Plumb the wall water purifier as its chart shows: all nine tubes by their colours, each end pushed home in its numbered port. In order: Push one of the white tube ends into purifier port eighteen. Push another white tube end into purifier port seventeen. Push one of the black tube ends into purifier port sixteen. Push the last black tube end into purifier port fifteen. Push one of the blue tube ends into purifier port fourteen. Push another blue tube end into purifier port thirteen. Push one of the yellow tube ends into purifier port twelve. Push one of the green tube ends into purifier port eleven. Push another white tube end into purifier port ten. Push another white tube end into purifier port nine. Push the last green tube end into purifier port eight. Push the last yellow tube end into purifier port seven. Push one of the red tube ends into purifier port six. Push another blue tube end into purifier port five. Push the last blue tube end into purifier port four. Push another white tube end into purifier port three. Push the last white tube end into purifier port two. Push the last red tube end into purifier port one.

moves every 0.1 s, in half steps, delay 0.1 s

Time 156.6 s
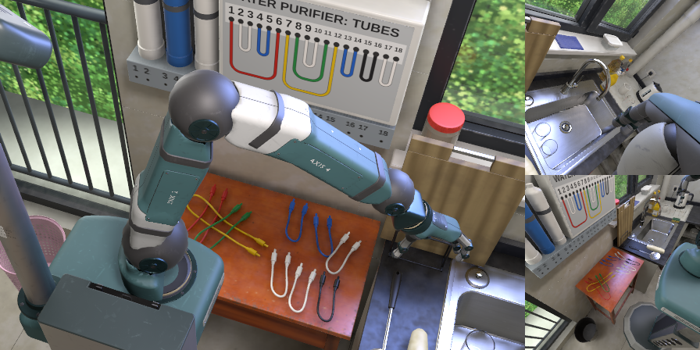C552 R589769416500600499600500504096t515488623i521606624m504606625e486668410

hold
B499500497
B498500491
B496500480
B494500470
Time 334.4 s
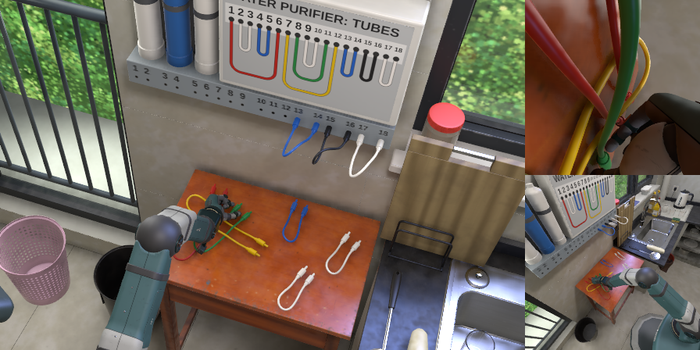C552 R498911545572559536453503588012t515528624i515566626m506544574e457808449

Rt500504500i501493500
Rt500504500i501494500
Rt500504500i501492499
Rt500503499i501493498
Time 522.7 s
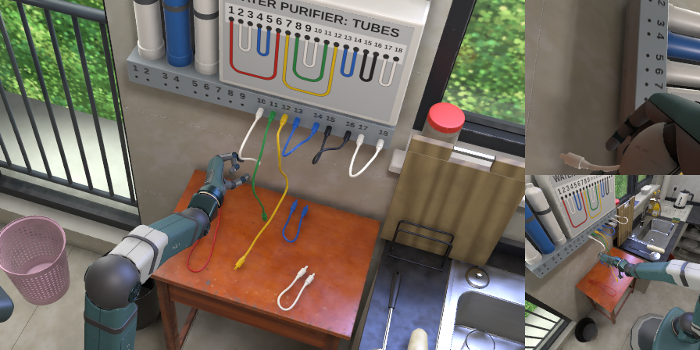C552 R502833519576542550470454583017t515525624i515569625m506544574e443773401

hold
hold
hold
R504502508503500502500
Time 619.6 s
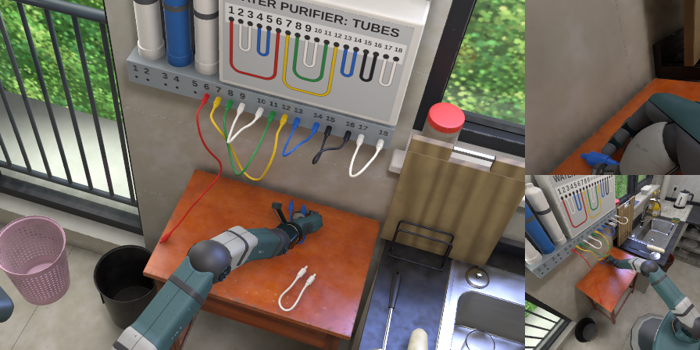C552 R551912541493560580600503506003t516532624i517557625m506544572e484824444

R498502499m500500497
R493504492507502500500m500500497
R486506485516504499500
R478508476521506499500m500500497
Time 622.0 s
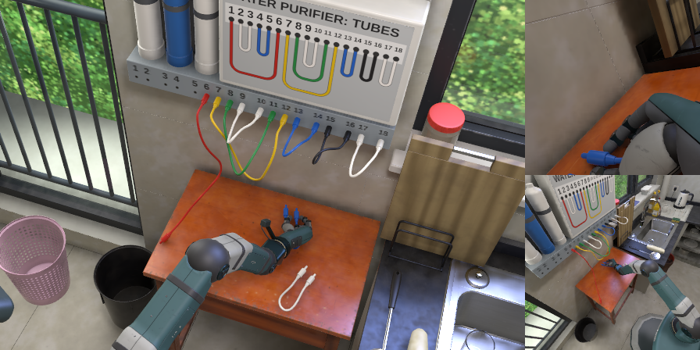C552 R544912537497542591600502502011t516528624i516563625m506544566e483823444

hold
R500504500
Rt500501500i500498499
hold
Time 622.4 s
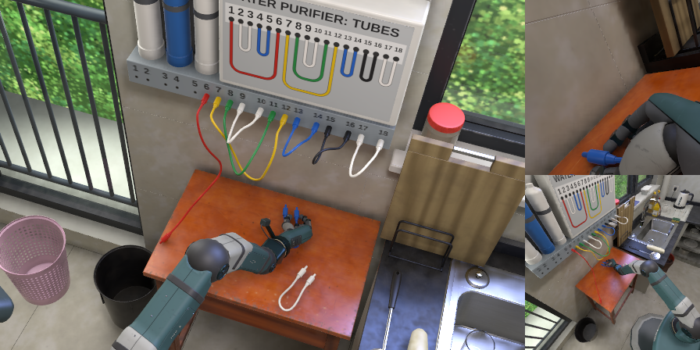C552 R544912537497542591600502502010t516529624i516564626m506544566e483824444

Ri500498499
hold
Rt499503500i499497500m500500508
Ri499498501
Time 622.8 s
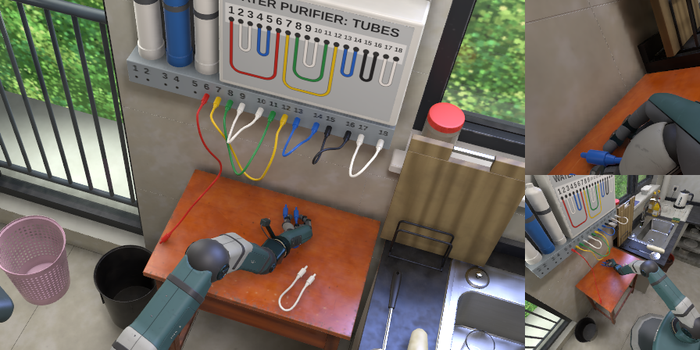C552 R544912537497542591600502502008t516530624i517562625m506544566e483824444

Rt499503501
Rt499503500i500495500
Rt499504500i500494500
Ri500498500
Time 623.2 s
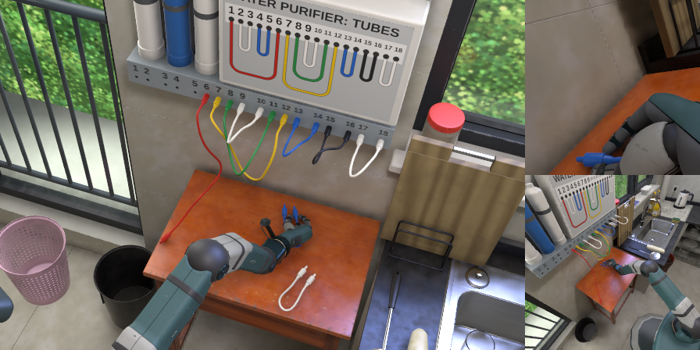C552 R544912537497542591600502502005t516533625i516561626m507543573e483823444

Rt500507498i501492497
Rt501514496i502486495m500500497
Rt501518494i503481493
Rm500500497
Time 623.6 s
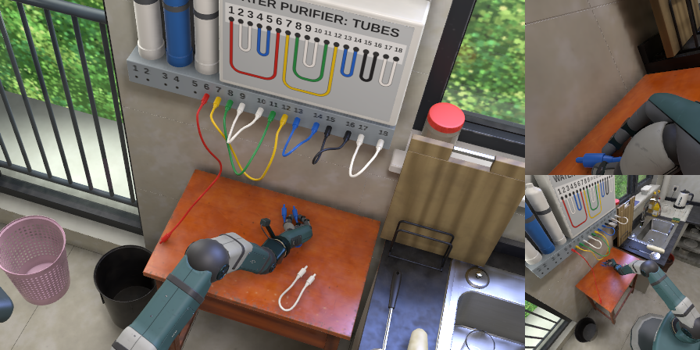C552 R544912537497542591600502502002t516534624i516559626m507544572e483824444

Rm500500497
Rm500500497
R500502500m500500497
R500494500
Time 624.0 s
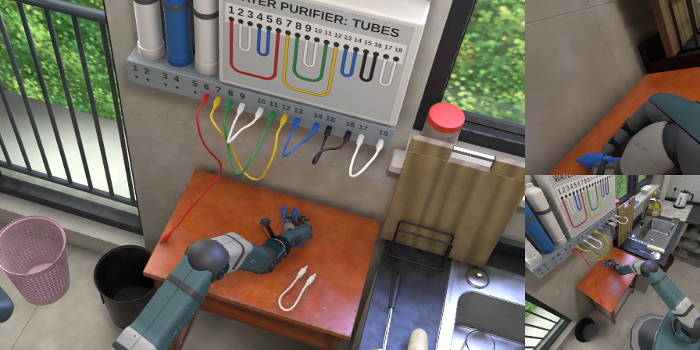C552 R544912537497542591600502502002t516534624i516558626m507544569e483824444

R500486500502500501500m500500497
R500478500t501515495i502485494m500500497
R500476500t501510497i501490497m500500497
R500478500t501508498i501491498m500500497
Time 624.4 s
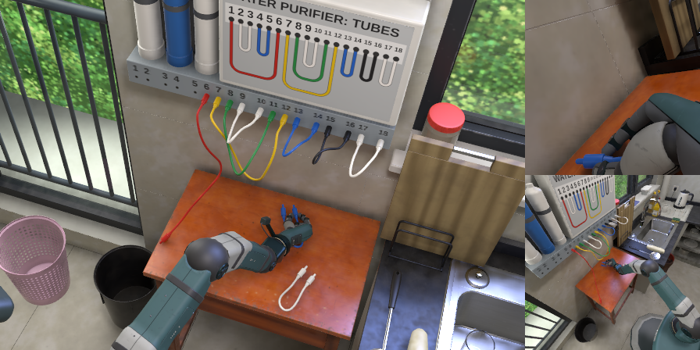C552 R544909537497541591600503502002t515534624i516558626m507544566e482821444

R500482500m500501498
Ri502490497
hold
R500500500
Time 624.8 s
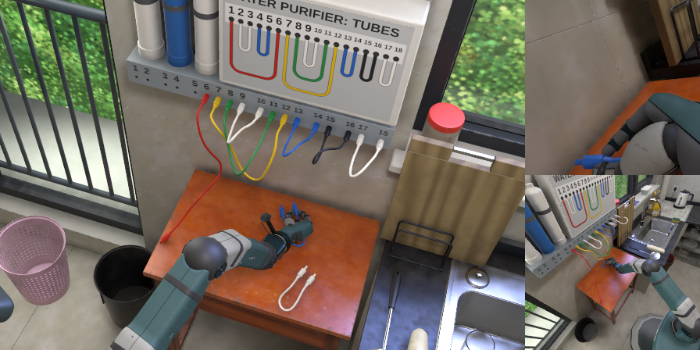C552 R544906537497541591600503502003t515533625i516558626m507545563e482819443

hold
R500504500
R500516500
R500526500500500503500
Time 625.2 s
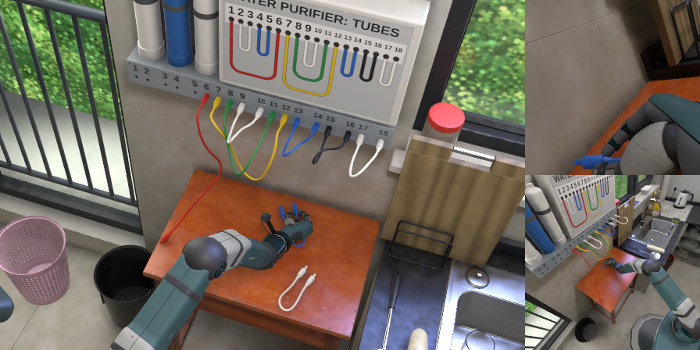C552 R544906537497541591600503502003t515533625i516558626m507545563e482819443

R500528500
R500520500
R500510497500500500500
R501502498
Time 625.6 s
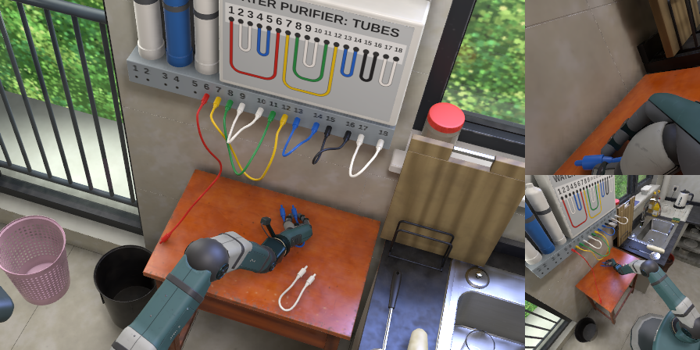C552 R544911537497541591600504501003t515533625i516558626m507545563e483823444

hold
hold
Ri501492497m500500501
Rt501504498i500498498m500500503
Rt500497499i499505499m500499505
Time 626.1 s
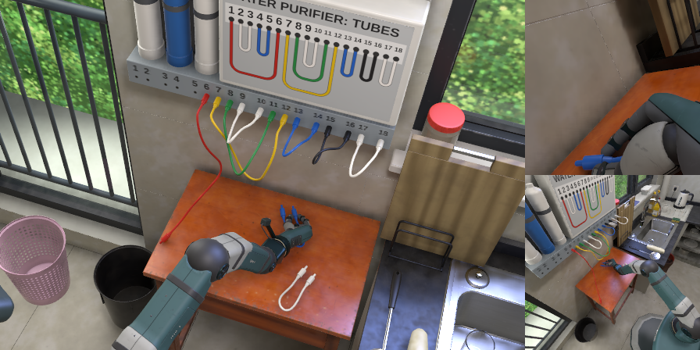C552 R544912537497541591600504501003t515533625i516558626m507545563e483823444

Rt500495500i499507500m500499509
Rt500494500i499507500
Rt500496500m499500505
Ri500501500m499500503
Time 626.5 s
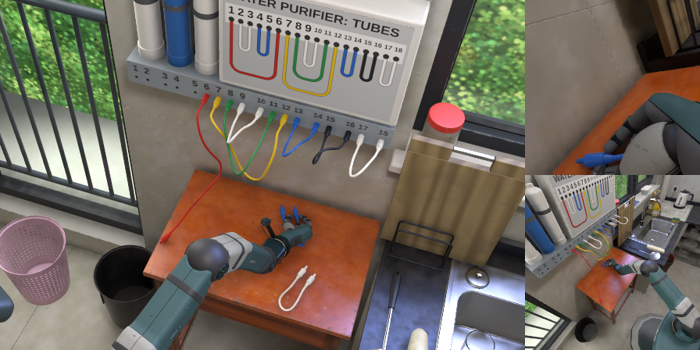C552 R544911537497541591600504501011t515528624i515565625m507544572e483823444

Rm499500503
Rt501500500
hold
Rm500500501
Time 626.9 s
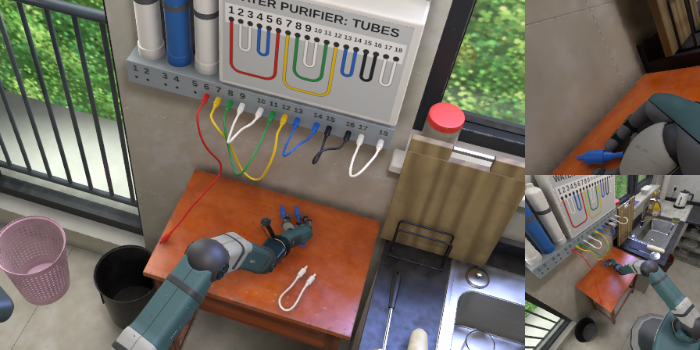C552 R544911537497541591600504501012t515527624i515566626m506543575e483823444

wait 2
R499490502502500501500
R499480502m501500500
R503476502500500500500
R506480505497498498500m500500499
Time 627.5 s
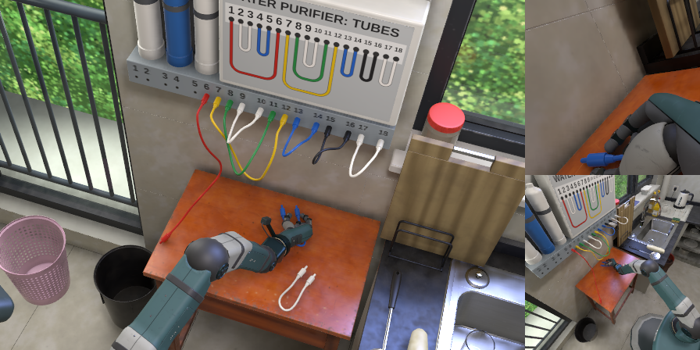C552 R544909537497541591600504501012t515527624i515566626m506543576e482822444

R507498510498498496500
R504516515
R501524516498498499500
R500520513
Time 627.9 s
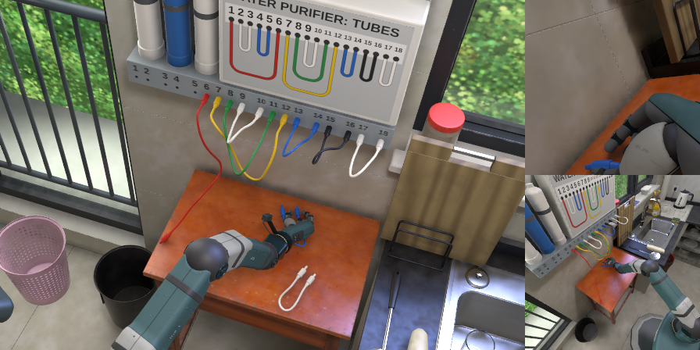C552 R545909539497542591600502502012t515527624i515566626m506543575e482822444

R500514507
R501514506
hold
R500506503500500500500
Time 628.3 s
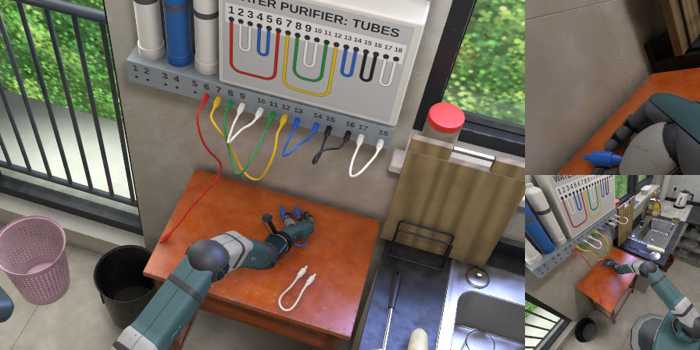C552 R545912541497542591600502503012t515527624i516565625m506543574e483826445

hold
Ri499502500m500501500
Rt500504500i500496500
hold
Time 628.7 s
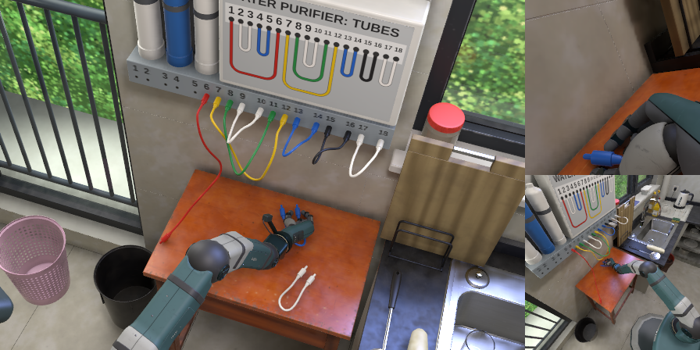C552 R546912541497542591600502503012t516527624i516564625m506543574e483826446

Rt500504500m500500501
Rt499504500i500495500
Ri500495500
Rt499504500i500494500
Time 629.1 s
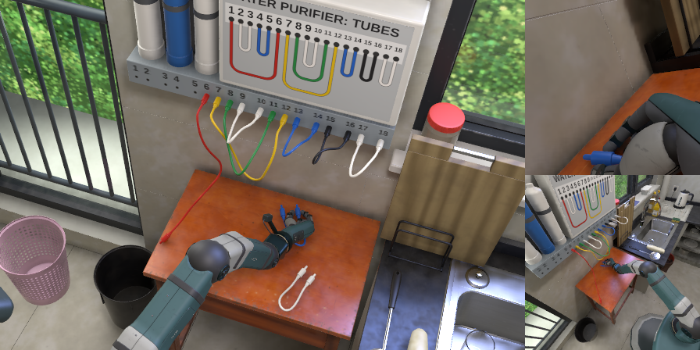C552 R546912541497542591600501503006t516532624i516561626m506543574e483826446

Rt500501500i500497499
R496506502t500507498i501490497m500500499
Rt501514496i503484495m500500497
Rt501517494i503481493m500500497
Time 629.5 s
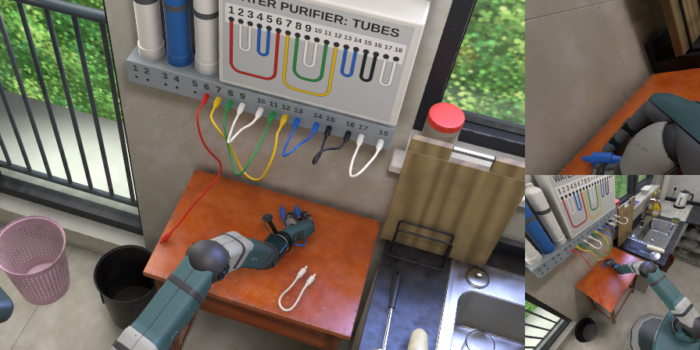C552 R546912541497542591600502503003t516533624i516559626m506543574e483826446

Rm500500497
Rm500500497
R498504499m500500497
R498498499m500500497
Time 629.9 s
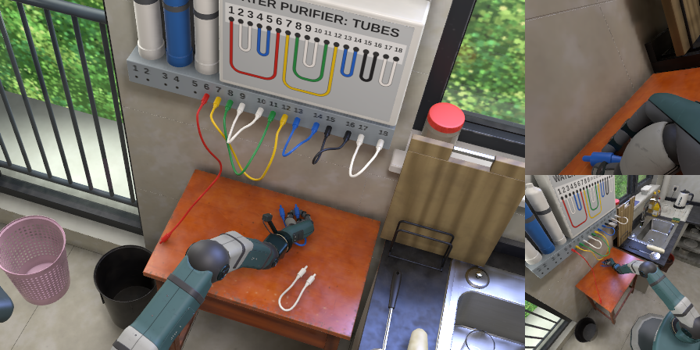C552 R546912541497542591600502503002t516534624i516557626m506544570e483826446

R498490499500500503500
R500482500t501514496i503485495m500500497
R500476500t501509498i502490497m500500497
R500476500t500508498i501492497m500500497
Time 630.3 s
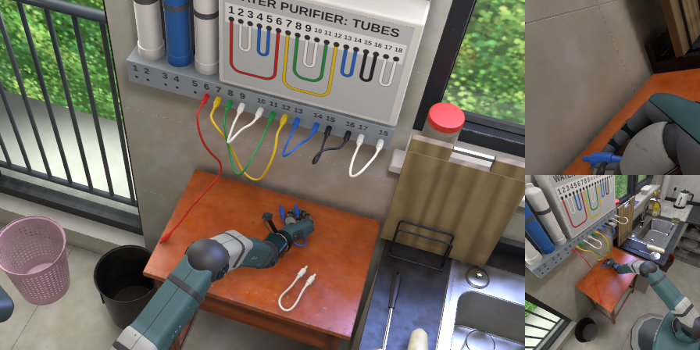C552 R545910541497542591600503503002t516533624i516557626m506544567e482825445

R500478500m500501498
R500486500
R500496500500500500500
hold
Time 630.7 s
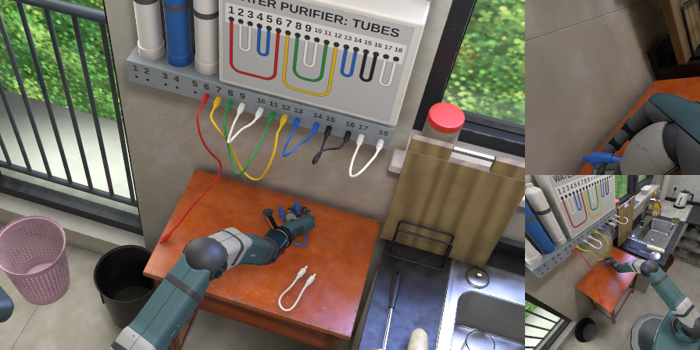C552 R545906541497542591600503503004t515533625i516558626m506545564e482822444

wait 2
R498498499t501511497i502489496
R496498495502500501500t501512497i502488496m500500499
R494494491501500498500
R494490485
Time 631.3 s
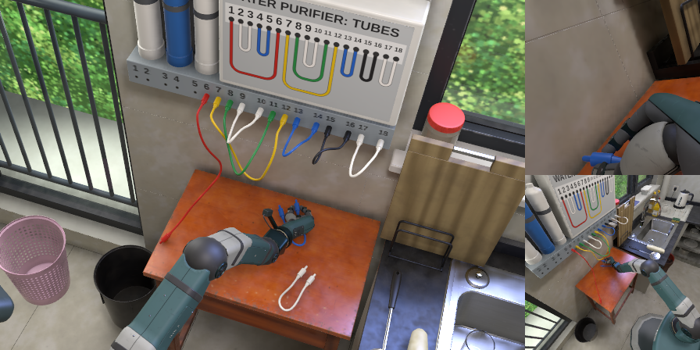C552 R545906541497541591600503502003t515533625i516557626m506545564e482821444

R488482476499500494500
R481476468499498492500
R476468459498498489500
R470464450497498488500t501514495i502485495
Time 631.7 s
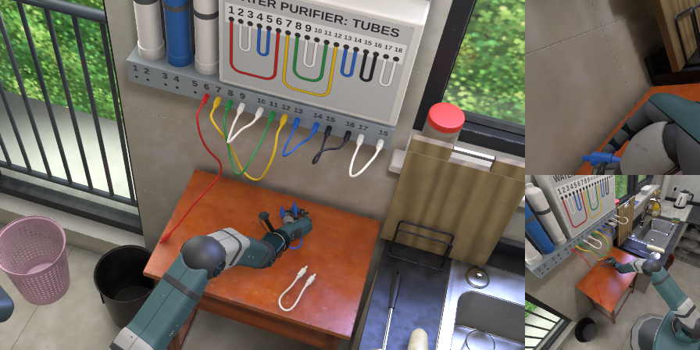C552 R542902535498542591600498503003t515533625i516558626m507545563e480814441

R462454438498496483500t502517495i503483494
R454448432497496480500t502519493i504481492
R446440429497494475500t502521492i504479491
R439436428495492471500t502523491i503477489
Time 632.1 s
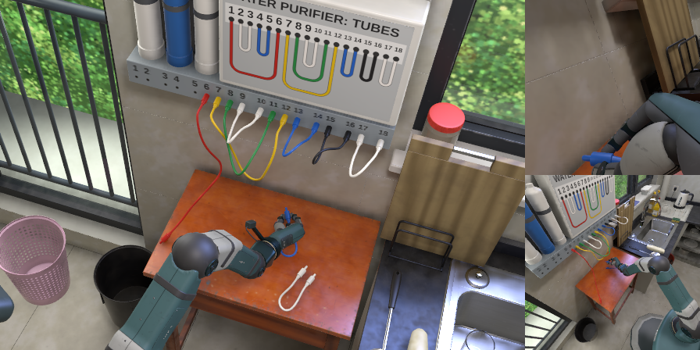C552 R535894524501544590599488505003t515533625i517557626m507545563e476804435

R431432432494490465500t503524491i501476489
R425432440495488461500t504524491
R418434453494486455500
R414436465493484452500
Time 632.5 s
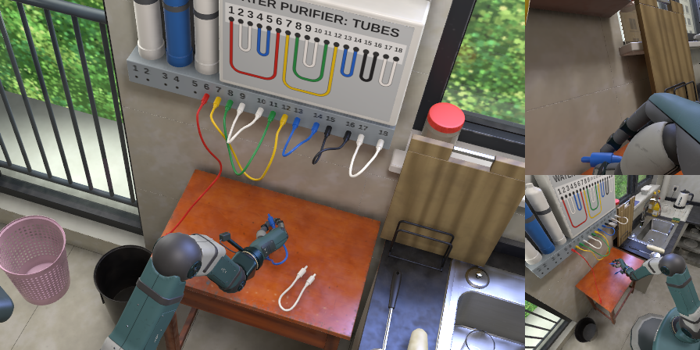C552 R522880510506547588593465512002t514534624i518557626m507545563e468791426

R407436480494484448500
R405440493495482444500t505524490i502477489
R400442507496482439500
R397446517498482436500
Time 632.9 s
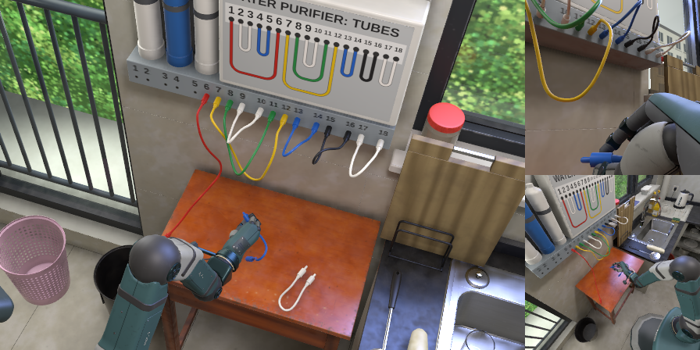C552 R505868504514548587573436524002t514534624i518557626m507545563e458783419

R395448526501482436500
R395450533504484435500
R394450537508486433500
R394450540511490433500
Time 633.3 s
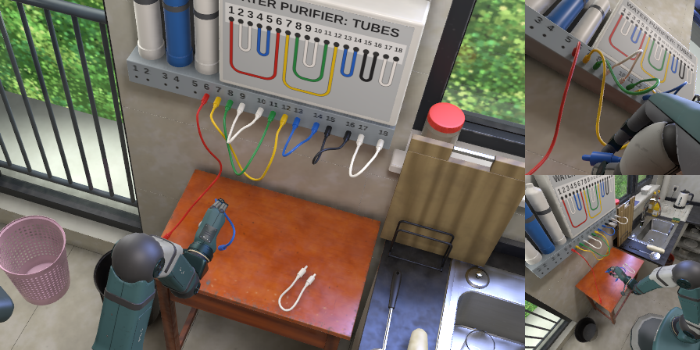C552 R486857509525540588535411531002t516533624i516557625m507545563e451781419

R399448544514494435500
R407446547517500435500
R419442551520504437500
R430438552522510441500
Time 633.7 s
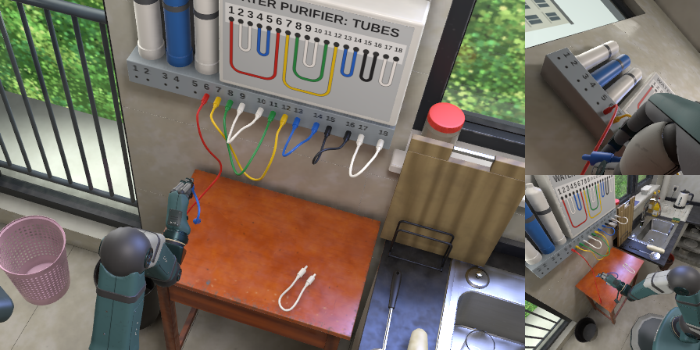C552 R465843518538516591485404523002t516533624i516557625m507545563e443783425

R448436556524516445500
R462432559523522450500
R482434564521526456500
R496432562522526461500
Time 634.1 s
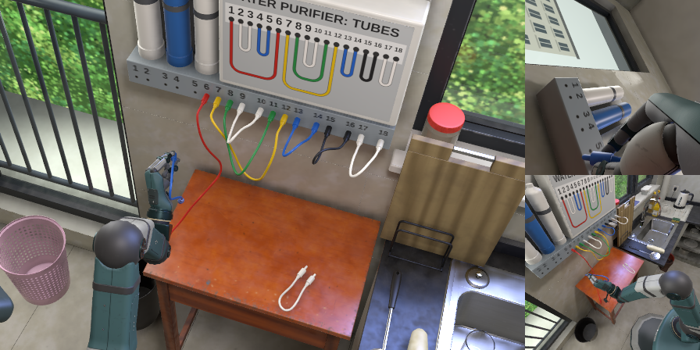C552 R458831528549489587455412514002t516534624i516557625m507545563e441785430

R510438560519526469500
R519442557515526474500
R526450552511524478500
R528458546509520484500
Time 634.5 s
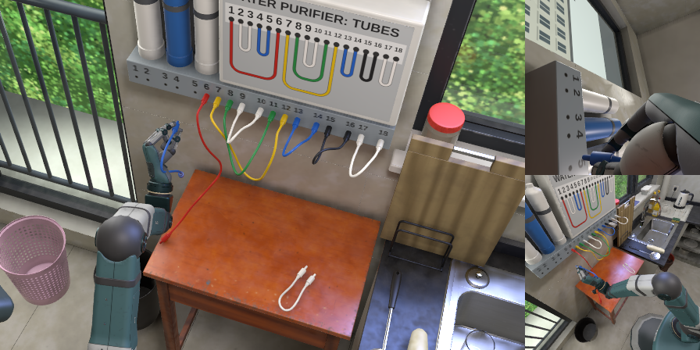C552 R460817540559466573437423514002t516534624i516557625m507545563e441789435

R525468539506514489500
R521474531505510494500
R517484520504506495500
R512490514501504498500t501518494i503483493m500500499
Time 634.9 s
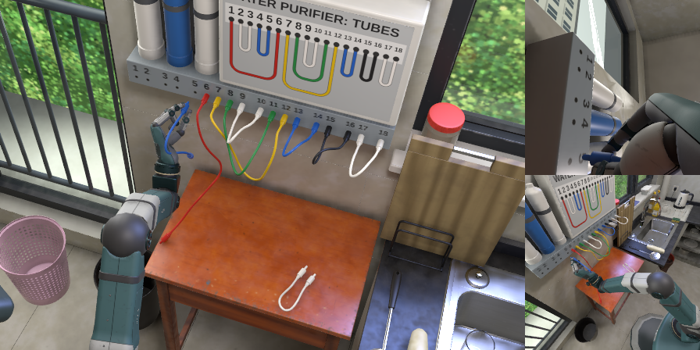C552 R465809548563457564433428518002t516534624i516557626m507545563e443793439

R507494508t501512497i502489496
R502496504
R502500501
hold
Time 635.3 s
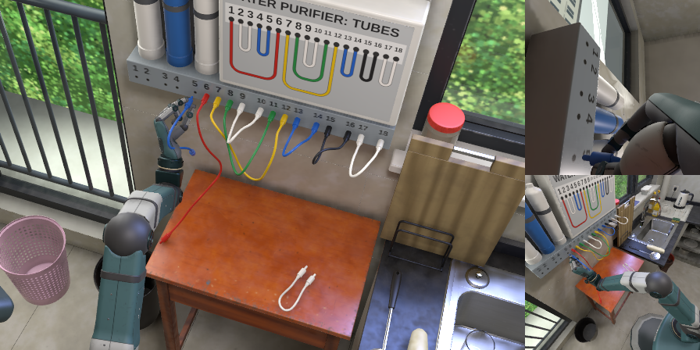C552 R467808550564455563432429518003t516533625i516557626m507545562e443794440

hold
R500500500
hold
hold
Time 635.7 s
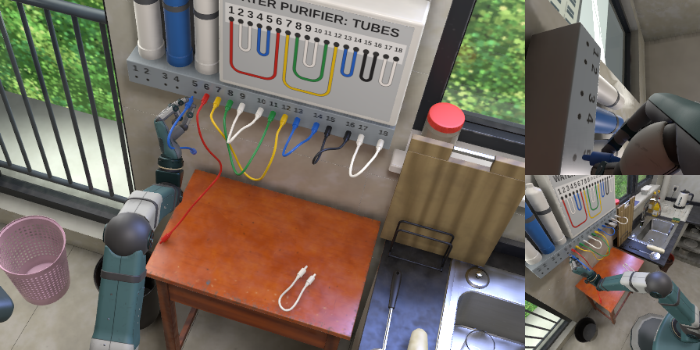C552 R467808550564456563432429518003t516533625i516557626m507545562e443794440

hold
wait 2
Rt500513496
hold
hold
